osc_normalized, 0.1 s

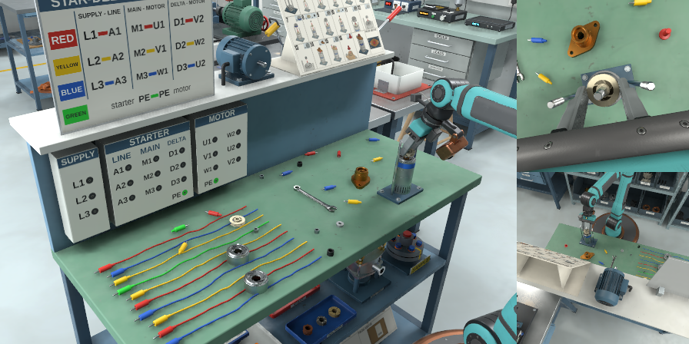R 495 -76 156, 42 3 -91, 7 -100 0, 43. Base. Camera -304 1097 811, 70 -53 -48, -60 -80 2

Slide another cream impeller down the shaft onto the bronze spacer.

[0.000, 0.001, -0.020, 0.000, 0.000, 0.000, 0.33, 0.000, 0.000, 0.000]
